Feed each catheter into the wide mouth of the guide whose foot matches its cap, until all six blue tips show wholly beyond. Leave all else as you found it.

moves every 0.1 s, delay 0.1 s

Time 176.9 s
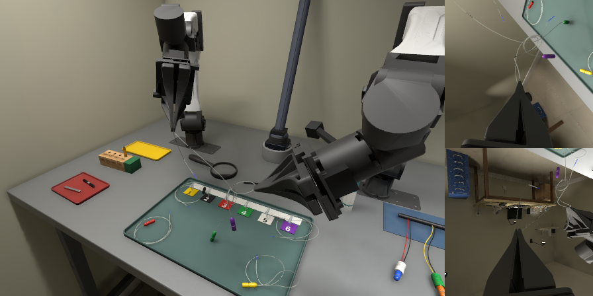C528 R473552358510550414596516521001 L512557328413549500548585481000

R500512487500503500500
R501510477498503500500
R502507469497503500517
R503506469496503500500
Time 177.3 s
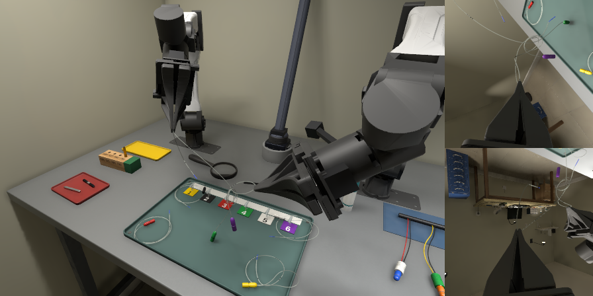C528 R474553357510550414596516521001 L512557328413549500548585481000

R504502474
R504497487496502499500
R502497500498500498500
R500498508500499499500
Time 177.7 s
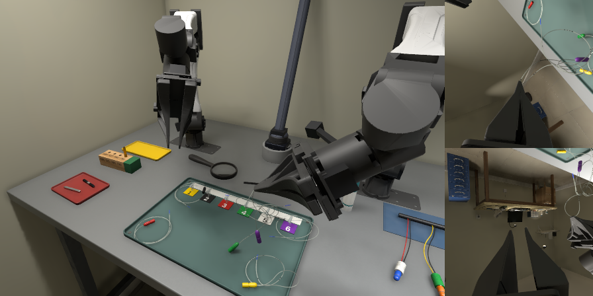C528 R475558352510551415597516521018 L512557328413549500548585481000

R497497514500498501500
R496493522500497501500
R494490529
R492490534
